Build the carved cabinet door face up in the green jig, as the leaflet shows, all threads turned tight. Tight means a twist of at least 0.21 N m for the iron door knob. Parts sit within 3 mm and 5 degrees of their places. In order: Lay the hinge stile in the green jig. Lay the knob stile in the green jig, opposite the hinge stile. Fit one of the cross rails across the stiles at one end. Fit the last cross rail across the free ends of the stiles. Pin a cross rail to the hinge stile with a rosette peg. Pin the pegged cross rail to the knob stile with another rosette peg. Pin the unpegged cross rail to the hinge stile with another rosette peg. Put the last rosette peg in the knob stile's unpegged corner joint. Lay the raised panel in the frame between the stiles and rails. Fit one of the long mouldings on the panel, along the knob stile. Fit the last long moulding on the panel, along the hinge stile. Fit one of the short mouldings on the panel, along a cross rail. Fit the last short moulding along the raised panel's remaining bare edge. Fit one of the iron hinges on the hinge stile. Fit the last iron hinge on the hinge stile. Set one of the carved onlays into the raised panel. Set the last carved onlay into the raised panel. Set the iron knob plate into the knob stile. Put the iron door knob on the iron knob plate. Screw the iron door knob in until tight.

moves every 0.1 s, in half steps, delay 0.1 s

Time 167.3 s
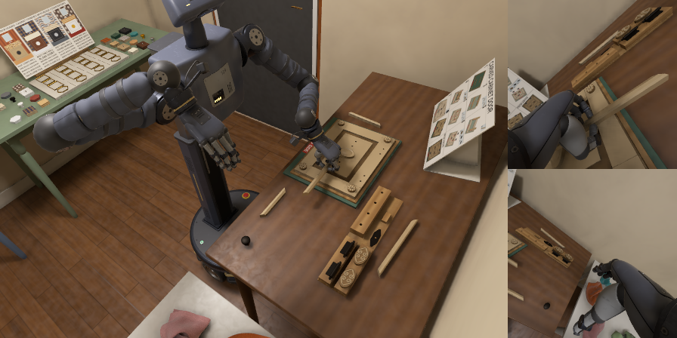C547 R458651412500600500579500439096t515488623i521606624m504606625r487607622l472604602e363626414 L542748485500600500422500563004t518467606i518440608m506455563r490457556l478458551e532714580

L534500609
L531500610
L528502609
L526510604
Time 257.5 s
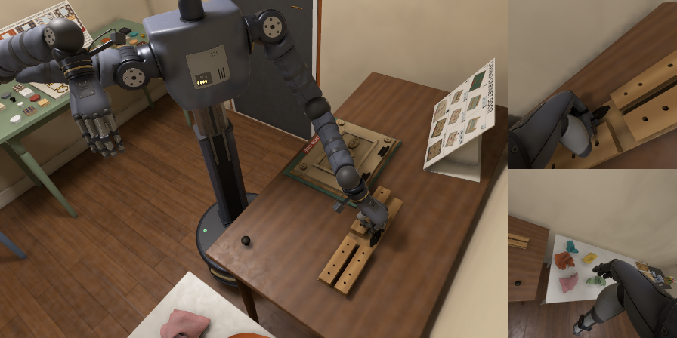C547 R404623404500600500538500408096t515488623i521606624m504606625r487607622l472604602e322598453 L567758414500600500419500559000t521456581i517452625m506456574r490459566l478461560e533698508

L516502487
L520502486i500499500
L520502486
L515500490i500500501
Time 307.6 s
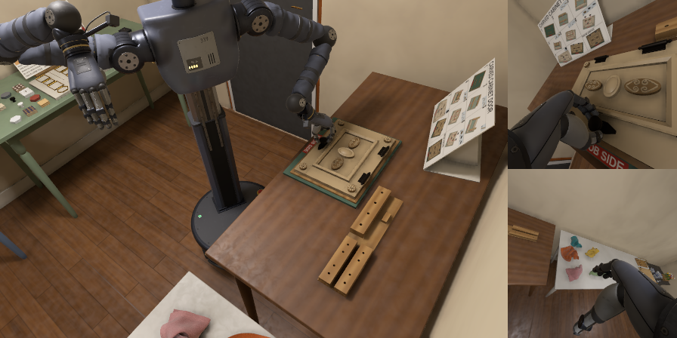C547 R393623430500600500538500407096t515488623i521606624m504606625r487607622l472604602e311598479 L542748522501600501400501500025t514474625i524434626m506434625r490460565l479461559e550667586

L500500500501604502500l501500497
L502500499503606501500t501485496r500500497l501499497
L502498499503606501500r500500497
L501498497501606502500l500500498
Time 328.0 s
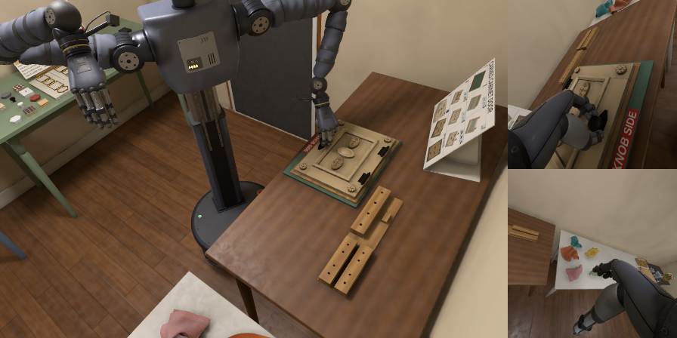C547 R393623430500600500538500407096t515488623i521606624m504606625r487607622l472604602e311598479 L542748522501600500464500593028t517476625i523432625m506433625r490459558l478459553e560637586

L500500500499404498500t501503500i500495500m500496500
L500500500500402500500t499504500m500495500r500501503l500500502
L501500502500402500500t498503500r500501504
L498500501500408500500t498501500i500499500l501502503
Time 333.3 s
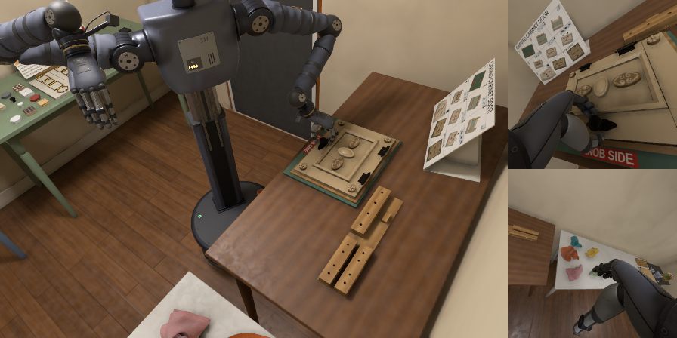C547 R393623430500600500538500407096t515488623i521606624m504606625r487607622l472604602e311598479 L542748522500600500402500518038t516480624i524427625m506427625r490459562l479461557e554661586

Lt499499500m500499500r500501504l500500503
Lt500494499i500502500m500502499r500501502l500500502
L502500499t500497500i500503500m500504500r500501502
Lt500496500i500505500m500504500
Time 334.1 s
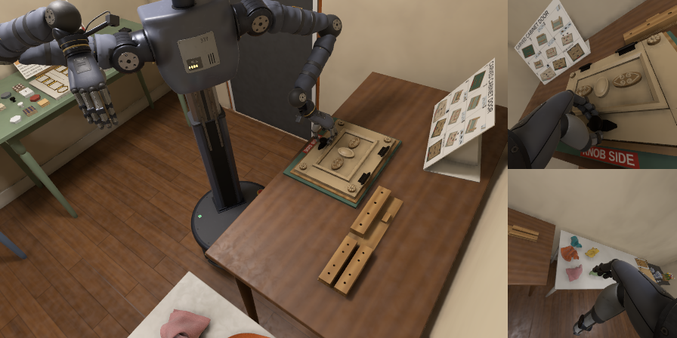C547 R393623430500600500538500407096t515488623i521606624m504606625r487607622l472604602e311598479 L542748522500600500402500518028t515477624i524434626m506434625r490460566l478461559e554661586

Li500499500m500505500
Lm500505500
Lt500492499i499505499m500502499
Lt501484497i499509498m500505497r500500497l501500497
Lt501481495i499510497m499507496
Lt502480494i499511497m499509496r500500497
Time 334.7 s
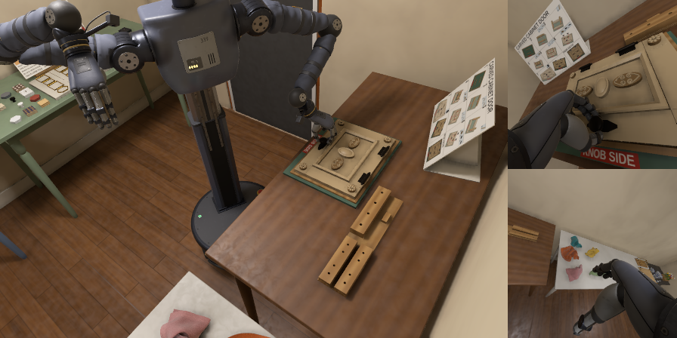C547 R393623430500600500538500407096t515488623i521606624m504606625r487607622l472604602e311598479 L542748522500600500402500518025t515475624i524434625m506436625r490460564l479461558e554661586

Lt502479494m499510496r500500497l501500498
Lr500500497l500500498
Li498511497l500500498
Lr500500497l500500498
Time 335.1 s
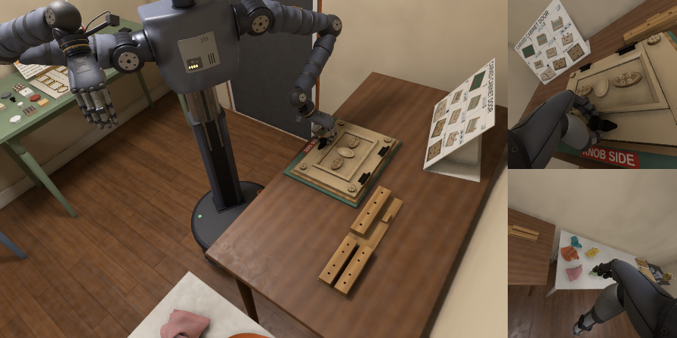C547 R393623430500600500538500407096t515488623i521606624m504606625r487607622l472604602e311598479 L542748522500600500402500518023t515474624i524435625m505437625r490460560l479461554e554661586

hold
Lr500499497l500499498
L500500500500502500500
L500500500500518500500
L500500500500534500500t501480494m500508497r499499499l500499499
L500500500500542500500t501478493i498512496m501509496
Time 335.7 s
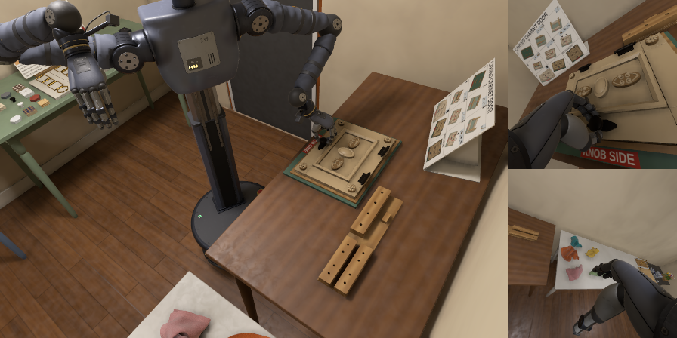C547 R393623430500600500538500407096t515488623i521606624m504606625r487607622l472604602e311598479 L542748522500600500404500527023t517474624i523434625m505437625r491459557l479460552e555657587

L499500498500542500500t499475492i498514496m501509496r499498499l500499499
L499500498501542502500t497472490i498516495m500510495
L499500496501540502500t495471489i499517494m500510495
L497500497500528500500
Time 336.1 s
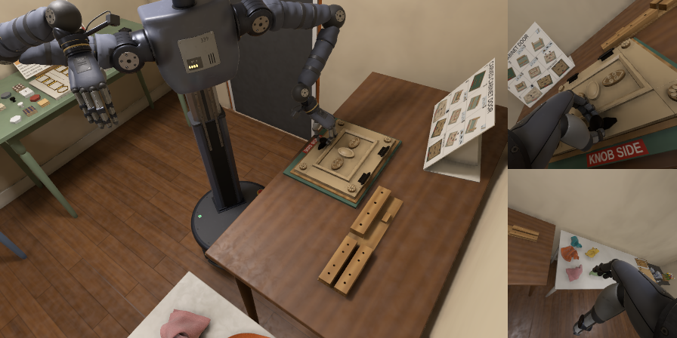C547 R393623430500600500538500407096t515488623i521606624m504606625r487607622l472604602e311598479 L542748522500600501416500554022t521474624i523434626m505439624r490458556l478458551e558649587

Lt493472489i499518494m500509496
hold
hold
Lt492473490m501510496
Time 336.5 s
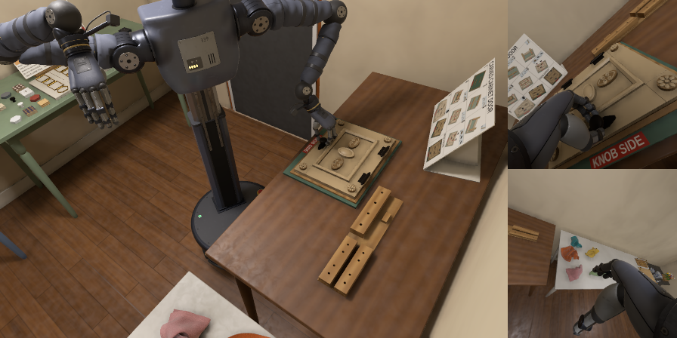C547 R393623430500600500538500407096t515488623i521606624m504606625r487607622l472604602e311598479 L542748522500600501420500560022t520473624i524434625m505438624r490458556l478458551e558648587

hold
Lt491473490
hold
L499500498500500500500
hold
Lt492473490
hold
Lt494477492i498515495m500508496
L499500498498490501500t497490498i499506499m500504499
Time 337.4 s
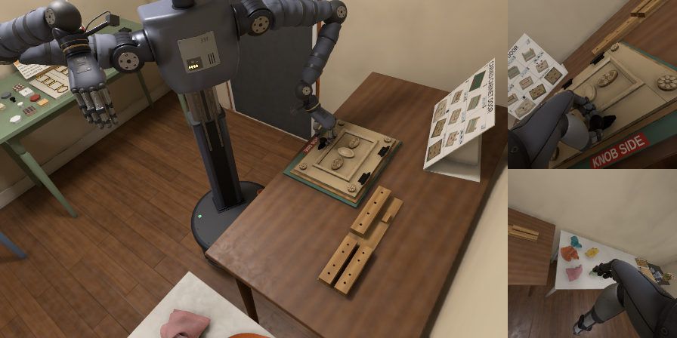C547 R393623430500600500538500407096t515488623i521606624m504606625r487607622l472604602e311598479 L542748522501600501420500560022t517473624i524434625m505438624r490458556l478458551e558648587

L497500497498474501500t501500500i500499500m500499500
L499500496500444500500t501502500i500498500m500498500
L499500496500416500500t502503500i500497500m500497500
L497500499500430500500t502503500i500496500m500496500
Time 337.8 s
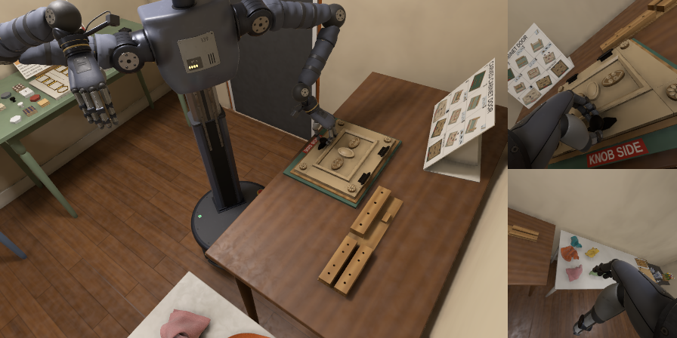C547 R393623430500600500538500407096t515488623i521606624m504606625r487607622l472604602e311598479 L542748522500600500406500535027t516476624i525432626m505436625r490458556l478458551e554658587

Lt500505500i500495500m500492500r500500503l501502502
L501502502502492499500t499503500i499496500m501492500r500501504l501503503
Lt498501500i499498500m501495500r501503504l500502505
Lr500501505
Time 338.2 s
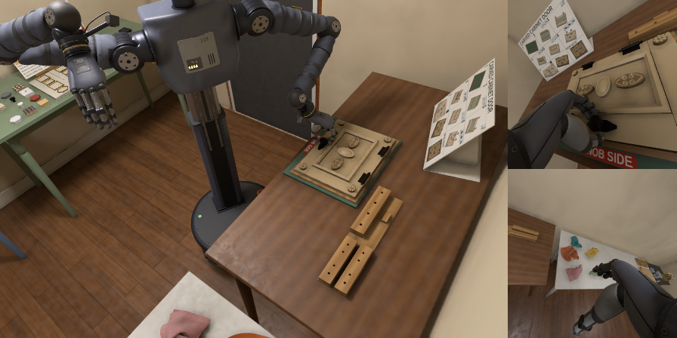C547 R393623430500600500538500407096t515488623i521606624m504606625r487607622l472604602e311598479 L542748522500600500401500512038t517480624i524427626m506427625r490458559l479461554e553663587

Lt499498500i500502499m500501500r500501506l500500505
L497498499t500496500i500503500m500501500
Lt499499500i500502500
Lt499496500i500504500m500504500l501500501
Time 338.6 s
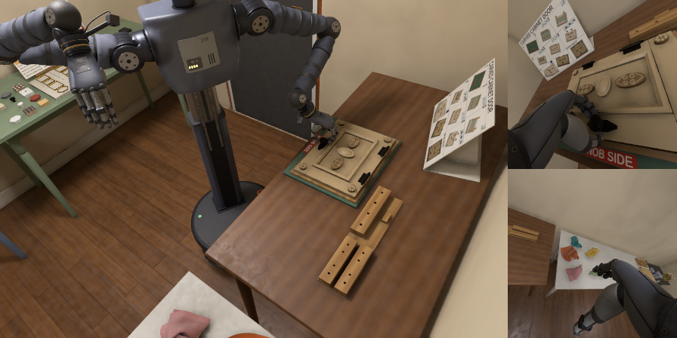C547 R393623430500600500538500407096t515488623i521606624m504606625r487607622l472604602e311598479 L542748522500600500401500512034t516478624i524429625m506428625r490460565l478461559e553663587

Lt499496500i500505500
Lt500496500i500505500m500504500
Lt500501500i500505500m500504500
Li500499500m500504501
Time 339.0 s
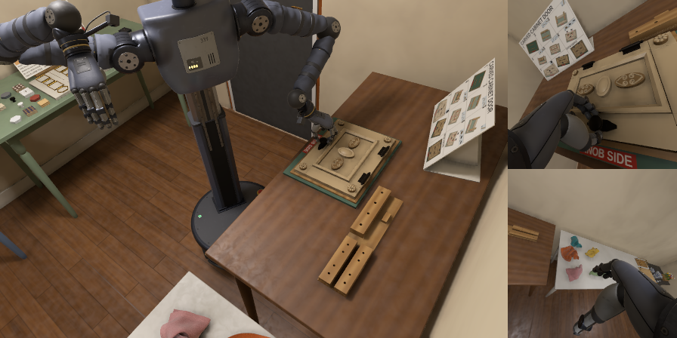C547 R393623430500600500538500407096t515488623i521606624m504606625r487607622l472604602e311598479 L542748522500600500401500512028t515476624i524433626m506433625r490460566l479461559e553663587

Li500499500m500504501
Lm500502500
Lt501490498i499508498m500504498r500500499l500500499
Lt502481495i498512497m500508496r500500497l500500497
Lt501485497i499509498m500507497l501500497
Lt502483496i499510498m500508497r500500497
Lt502480494i499512497m500509496r500500497l501499497
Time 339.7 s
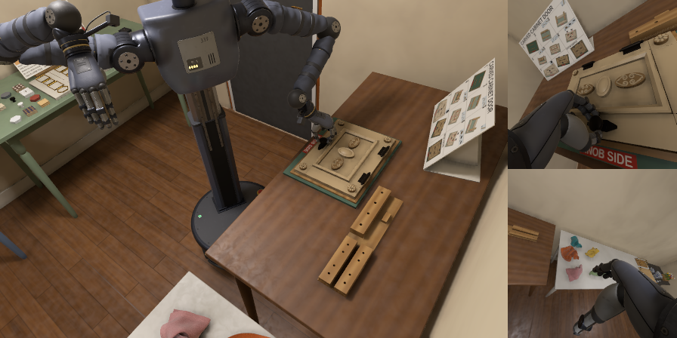C547 R393623430500600500538500407096t515488623i521606624m504606625r487607622l472604602e311598479 L542748522500600500401500512024t515474624i524434626m506435625r490460563l479461557e553663587

hold
Lt502479494i498512496r500500497
Lm499510496r500499497l500500498
hold
Lt502478493i498513496r500499498l500499498
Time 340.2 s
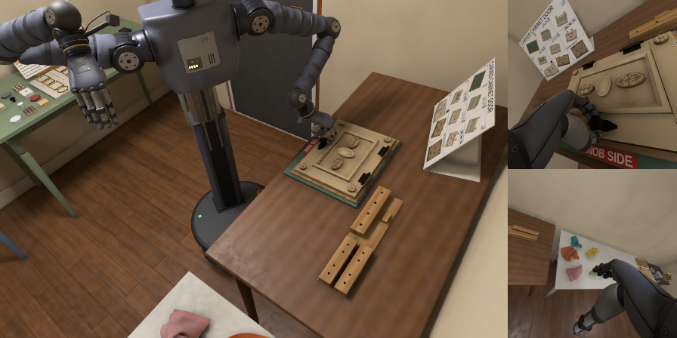C547 R393623430500600500538500407096t515488623i521606624m504606625r487607622l472604602e311598479 L542748522500600500401500512024t515474624i524434625m506435625r490460559l479460553e553663587

L500500500499502503500t503477493r500499498
L500500500501518502500t503476492m500510496
L500500500500540500500t503475491i497514495m500511495r500499499l500499499
L500500500500552500500t503472490i497516495m500512495
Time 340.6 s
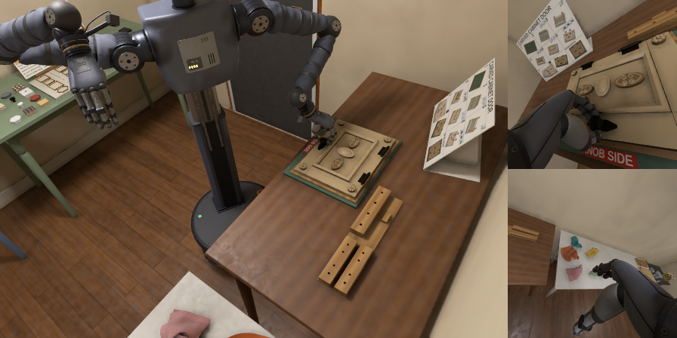C547 R393623430500600500538500407096t515488623i521606624m504606625r487607622l472604602e311598479 L542748522500600501402499521023t516473624i524434625m506436625r490459557l479459552e554659587

L499500498500554500500t501472490r499499499
L499500498500536500500t498472490i498518495r499499499
L497500497498516501500t495472490i498518494m500509496
hold
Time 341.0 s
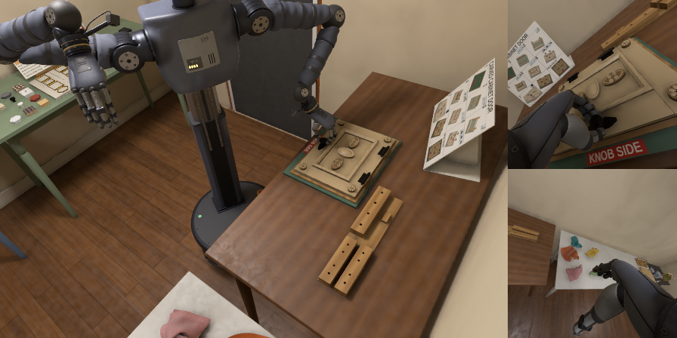C547 R394623430500600500538500407096t515488623i521606624m504606625r487607622l472604602e311598479 L542748523500600501413500549022t522472624i523433626m505438624r490458556l478458551e557651588

Lt492473490i499519494
hold
Lt491473489
hold
Lt490473489
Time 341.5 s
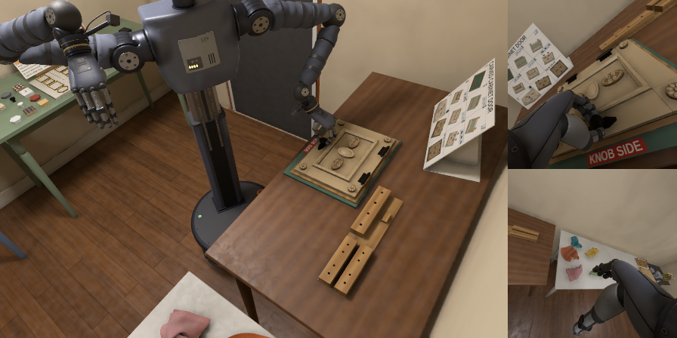C547 R393623430500600500538500407096t515488623i521606624m504606625r487607622l472604602e311598479 L542748523500600500413500549021t521472624i524433626m505438624r490457556l478458551e557651588

L499500498500500500500
Lt489473489i498518494
hold
hold
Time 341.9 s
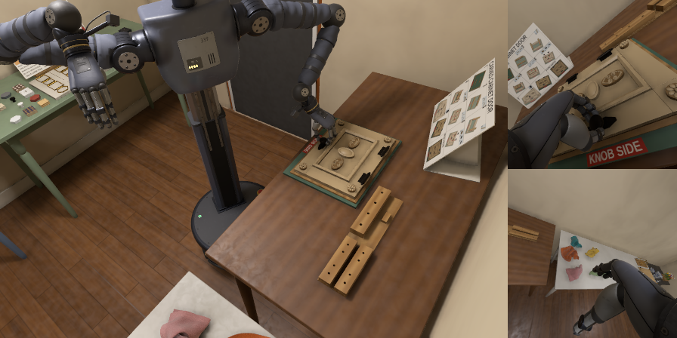C547 R393623430500600500538500407096t515488623i521606624m504606625r487607622l472604602e311598479 L542748522500600500413500549022t520472624i525433626m505438624r490457556l478458551e557651588

L500500500500500500500t489473489
hold
hold
Lt489473489
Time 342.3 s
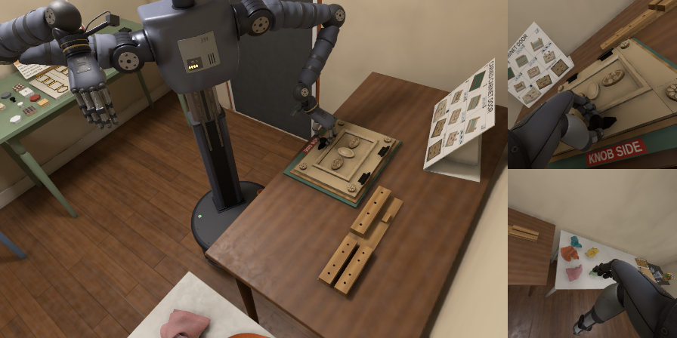C547 R393623430500600500538500407096t515488623i521606624m504606625r487607622l472604602e311598479 L542748522500600500412500548022t518472624i525433626m505438624r490457556l478458551e557652588

hold
Lt495485495i498510497m501505498
L499500496500504500500t508501501i500501500m499500500
L494498496t512508503i500498500m499497500
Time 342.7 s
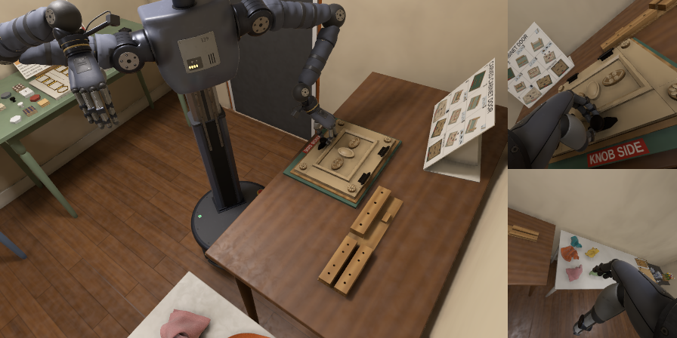C547 R394623430500600500538500407096t515488623i521606624m504606625r487607622l472604602e311598479 L543748523500600500413500549016t505467621i525434625m505439624r490457556l478458551e557651588

Lt511508502i500496500m499495500
L496500495500502500500t508505501i500496500m500495501
Lt504507500i499494500m500492501r500501502l500501501
Lt501507501i499494500m501489501r500501504l500501503
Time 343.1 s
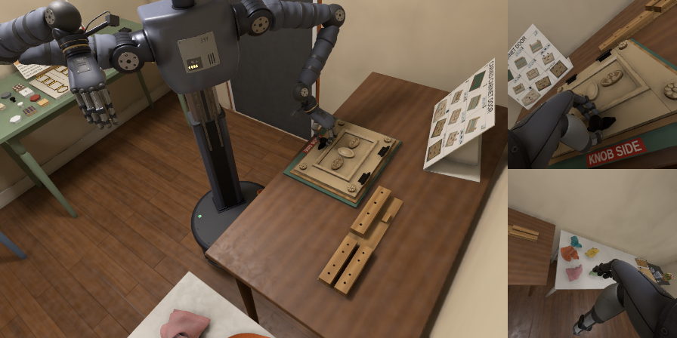C547 R393623430500600500538500407096t515488623i521606624m504606625r487607622l472604602e311598479 L542748522500600500413500550032t517477624i525428626m504432625r490458556l478459551e557652588

Lt499505500m502492500
Lt498502500i499499500r500501506l501501505
Lt498500500m501500500
Lr500501505l500500503
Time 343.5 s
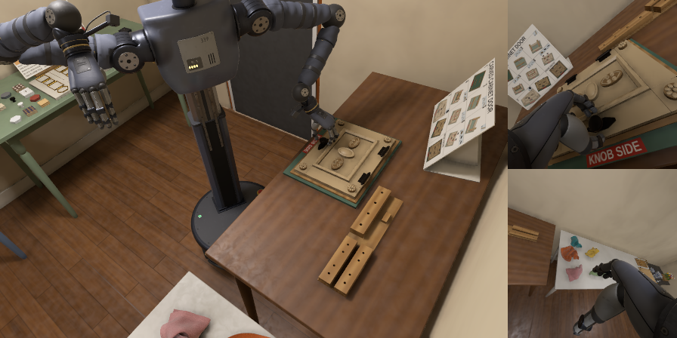C547 R393623430500600500538500407096t515488623i521606624m504606625r487607622l472604602e311598479 L542748522500600500413500550042t516482624i524425626m506424625r490459563l479460556e557652588

L500498500r500500502l500500502
L500490500t500508500i500492500m500492500r500500502l500500502
L500474500t500509500i500491500m500491500
L506454498t500506500i500494500m500494500
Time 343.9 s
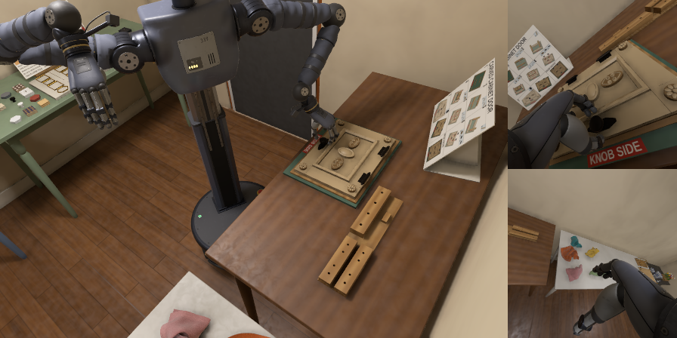C547 R393623430500600500538500407096t515488623i521606624m504606625r487607622l472604602e311598479 L542746522500600500413500550053t515487624i524419626m506419625r490460566l478460559e557649588

L513430490t500511500i500490500m500490500l501501501
L524416480t500512500i500489500m500489500
L538414470t500510500
L540428469
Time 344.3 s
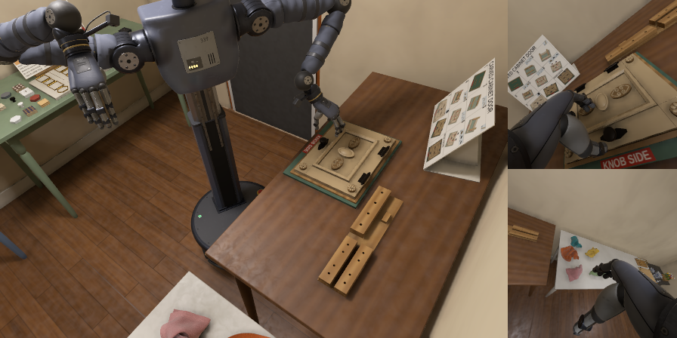C547 R393623430500600500538500407096t515488623i521606624m504606625r487607622l472604602e311598479 L547729518500600500413500550077t515499624i524407626m506407625r490460566l479461560e561633585

L533448474
L521468483
hold
hold
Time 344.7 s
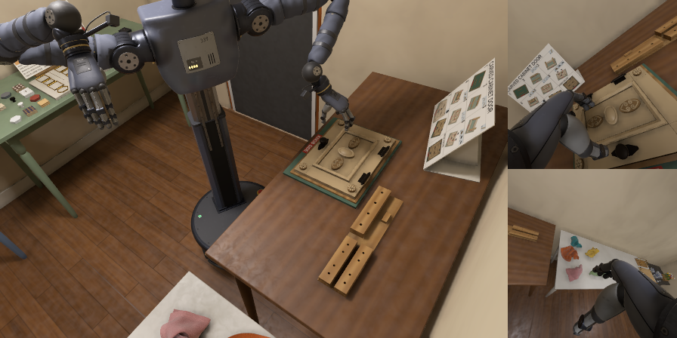C547 R393623430500600500538500407096t515488623i521606624m504606625r487607622l472604602e311598479 L552722514500600501413500550079t515501624i524406626m506406625r490460566l479461560e562625583

hold
hold
L500500500
hold
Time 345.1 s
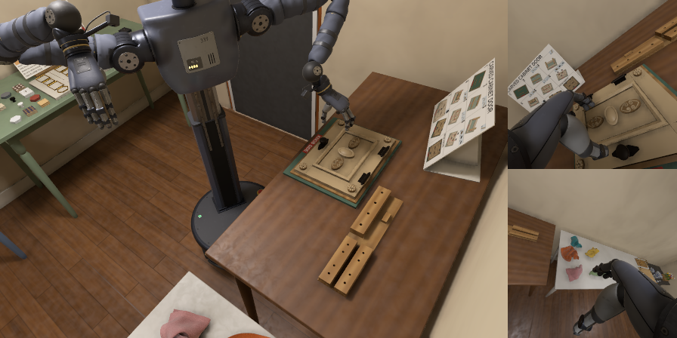C547 R393623430500600500538500407096t515488623i521606624m504606625r487607622l472604602e311598479 L552722514500600501413500550079t515501624i524406626m506406625r490460566l479461560e562625583

hold
hold
hold
hold
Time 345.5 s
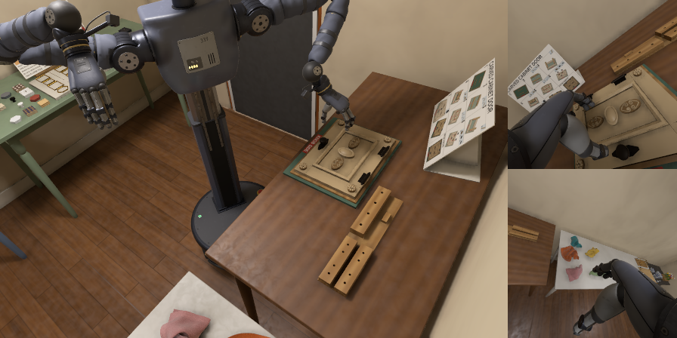C547 R393623430500600500538500407096t515488623i521606624m504606625r487607622l472604602e311598479 L552722514500600501413500550079t515501624i524406626m506406625r490460566l479461560e562625583

done
